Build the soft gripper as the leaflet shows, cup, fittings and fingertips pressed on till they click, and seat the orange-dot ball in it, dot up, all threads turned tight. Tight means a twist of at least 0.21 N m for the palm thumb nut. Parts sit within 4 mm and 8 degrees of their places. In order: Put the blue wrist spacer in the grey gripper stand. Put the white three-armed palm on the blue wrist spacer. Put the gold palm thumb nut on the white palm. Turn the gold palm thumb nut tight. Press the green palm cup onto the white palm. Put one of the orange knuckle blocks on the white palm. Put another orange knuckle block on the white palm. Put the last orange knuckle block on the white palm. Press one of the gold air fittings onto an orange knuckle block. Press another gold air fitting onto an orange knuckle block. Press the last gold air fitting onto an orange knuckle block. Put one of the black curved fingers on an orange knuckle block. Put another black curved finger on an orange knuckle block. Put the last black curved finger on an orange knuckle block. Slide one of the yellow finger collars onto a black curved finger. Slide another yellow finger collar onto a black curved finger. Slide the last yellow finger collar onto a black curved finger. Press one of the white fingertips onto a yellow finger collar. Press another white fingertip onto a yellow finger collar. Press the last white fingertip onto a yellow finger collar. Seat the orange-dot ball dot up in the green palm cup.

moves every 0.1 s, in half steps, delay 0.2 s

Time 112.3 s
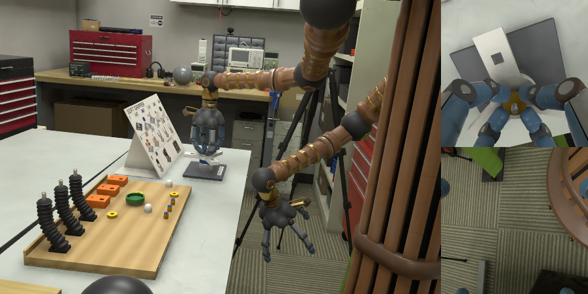C516 R572670568542585530434552446195t500390679i609500679m500609679r391500679e627570593 L494616640500600500467500594024t500521678i520501677m500478679r477501678e578526579

L501496498500596500500t500482489i476501485m501531481r529498482
L501496498502596499500t500479487i473502482m502534477r533497479
L501496498502598499500r532496479e487520491
L499496498500596500500t500480488i474502483m503533478
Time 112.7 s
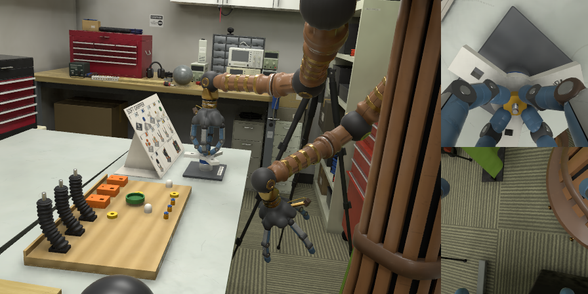C516 R572670568542585530434552446195t500390679i609500679m500609679r391500679e627570592 L494616640500600500520500598022t500520678i519499677m498478679r477503678e576532576

L499496498500596500500m503532479r531495480
L499496496500596500500
L499496496500598500500i475503484e482522488
L497494497502600499500
